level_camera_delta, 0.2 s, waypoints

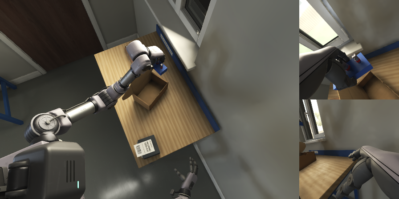R 162 1138 17, -21 60 77, 79 -35 50, 96, tips 15 -12 123, 26 105 124, 5 106 125, -16 106 122, -40 102 103. L 9 863 538, 0 100 -1, -78 -1 -62, 41, tips 15 -18 124, 23 -75 125, 5 -75 125, -13 -74 122, -34 -73 110. Base. Camera 2026, -3 93 36, 100 3 0

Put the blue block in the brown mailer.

R501500500t500500500i500500500r500500500 L510540480501463500485t504454481i498526492m500514496r500505499l500502500 B501500500
